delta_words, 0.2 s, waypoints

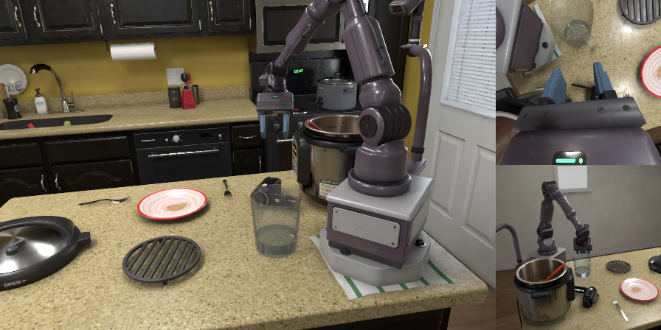R 60 251 924, -8 77 -64, -99 1 14, 47. Camera 1420, -1 35 94, 100 4 0

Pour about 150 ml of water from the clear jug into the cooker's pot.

R left 13 down 13 near 19 tipnear 4 ccw 16 tipleft 1
